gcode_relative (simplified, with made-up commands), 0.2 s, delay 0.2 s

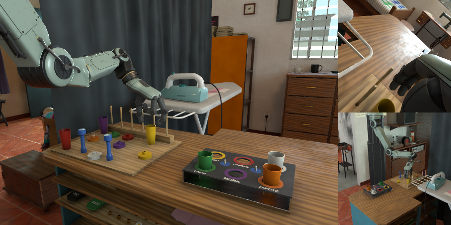R 571 343 110, 0 0 -100, 71 -70 0, 60, tips 20 17 149, 31 96 150, 8 96 150, -13 49 79. Base. Camera 251 -484 349, 42 87 -23, 90 -44 -1

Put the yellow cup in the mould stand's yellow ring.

G91 G1 X-0.2 Y-0.3 Z-14.2 A0.0 B0.0 C0.0 S46.6
M100 (thumb) -0.9 2.2 0.0
M100 (index) 0.0 -3.0 0.0
M100 (middle) 0.0 -2.2 0.0
